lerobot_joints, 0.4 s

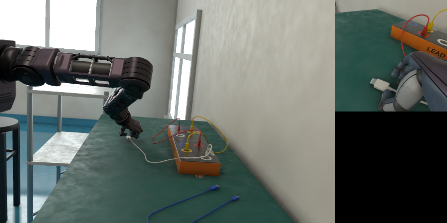R joints 44 96 -79 127 16 -53 141, 398 -400 15, 44 24 -87, 47 -88 -1, 16, tips 14 19 91, 14 59 92, 5 36 62, -8 34 56, -18 32 50. Torso joints 586. Base. Camera -795 -643 376, 98 8 -20, 10 -99 9
{"j1.pos": 44.0, "j2.pos": 95.5, "j3.pos": -78.8, "j4.pos": 127.1, "j5.pos": 15.7, "j6.pos": -53.1, "j7.pos": 141.5, "grip.pos": 20, "thumb_x.pos": 14.3, "thumb_y.pos": 19.3, "thumb_z.pos": 90.5, "index_x.pos": 14.3, "index_y.pos": 59.5, "index_z.pos": 91.7, "middle_x.pos": 5.3, "middle_y.pos": 36.4, "middle_z.pos": 62.2, "ring_x.pos": -8.0, "ring_y.pos": 33.5, "ring_z.pos": 55.6, "little_x.pos": -17.9, "little_y.pos": 32.5, "little_z.pos": 49.8, "t1.pos": 585.6, "forward.pos": 0.0, "left.pos": 0.0, "turn_left.pos": 0.0}

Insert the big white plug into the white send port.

{"j1.pos": 43.4, "j2.pos": 91.5, "j3.pos": -79.2, "j4.pos": 124.6, "j5.pos": 13.3, "j6.pos": -54.3, "j7.pos": 142.3, "grip.pos": 20, "thumb_x.pos": 14.2, "thumb_y.pos": 19.4, "thumb_z.pos": 90.5, "index_x.pos": 14.4, "index_y.pos": 59.4, "index_z.pos": 91.7, "middle_x.pos": 5.3, "middle_y.pos": 36.4, "middle_z.pos": 62.3, "ring_x.pos": -8.1, "ring_y.pos": 33.8, "ring_z.pos": 55.5, "little_x.pos": -17.8, "little_y.pos": 32.5, "little_z.pos": 49.9, "t1.pos": 585.6, "forward.pos": 0.0, "left.pos": 0.0, "turn_left.pos": 0.0}
